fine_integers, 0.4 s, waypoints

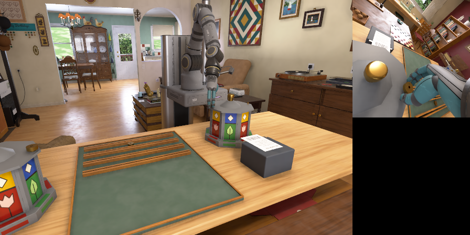R 474 -123 162, -1 1 -100, 75 -66 -1, 31, tips 13 18 105, 20 61 105, 5 61 105. Base. Camera 1178 -589 381, -87 38 -32, 40 92 -2
47440,-12256,16182,-28548,-12808,113,3053,1275,1765,10453,1961,6066,10529,530,6091,10540,0,0,0

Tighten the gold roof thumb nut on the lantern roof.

47532,-12278,16314,-24586,-19427,74,3080,1239,1702,10454,1962,6024,10526,525,6037,10554,-2,-9,-1
